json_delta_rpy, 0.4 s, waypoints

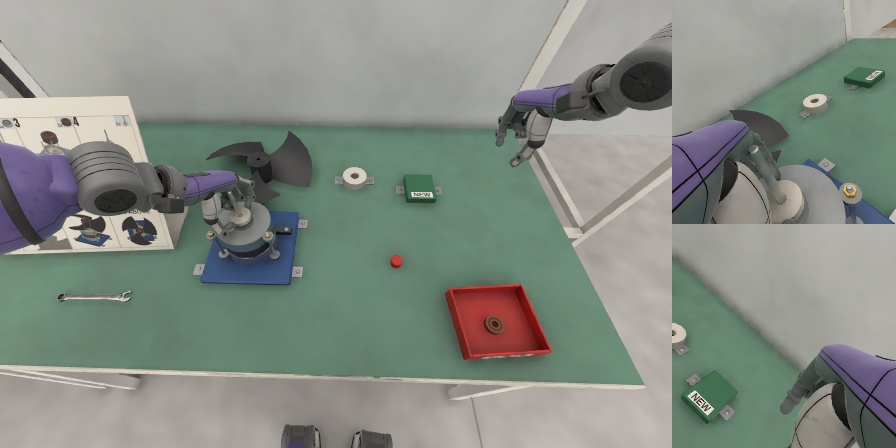R 530 -268 202, 0 0 -100, 97 23 0, 22, tips 15 21 124, 15 73 126, 7 43 74, -10 40 66. L 417 207 101, -7 -26 -96, -95 31 -1, 24, tips 17 -19 106, 17 -74 108, 6 -43 68, -10 -41 60. Base. Head 4 55. Camera 114 5 538, 57 4 -82, 8 -100 0

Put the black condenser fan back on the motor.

{"right": {"position": {"x": 0.0, "y": -0.1, "z": 0.2}, "thumb": {"thumb_x": 0.1, "thumb_y": -0.2, "thumb_z": 0.0}, "index": {"index_x": 0.0, "index_y": -0.8, "index_z": 0.0}, "middle": {"middle_x": 0.0, "middle_y": 0.7, "middle_z": -0.7}, "ring": {"ring_x": 0.0, "ring_y": 0.0, "ring_z": 0.1}}, "left": {"position": {"x": 0.7, "y": 0.0, "z": 88.5}, "rotation": {"roll": 0.0, "pitch": -0.1, "yaw": 0.0}, "thumb": {"thumb_x": -0.1, "thumb_y": -0.3, "thumb_z": -0.3}, "index": {"index_x": -0.7, "index_y": -0.2, "index_z": 0.0}, "middle": {"middle_x": 0.0, "middle_y": -0.6, "middle_z": 6.0}, "ring": {"ring_x": 0.7, "ring_y": 1.0, "ring_z": 5.7}}, "base": {"forward": 0.0, "left": -0.1, "turn_left": 0.0}}
